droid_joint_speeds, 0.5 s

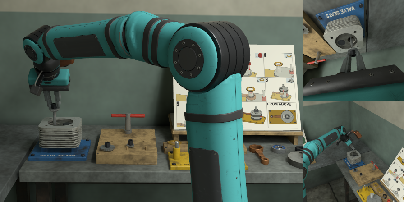R joints -20 3 96 -25 60 53, 754 165 998, 47 -21 -86, 41 91 0, 16. Camera -537 466 1354, 87 -42 -26, -43 -90 2

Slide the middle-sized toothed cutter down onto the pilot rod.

[0.00, 0.00, 0.04, -0.01, -0.04, 0.02, 1.00]
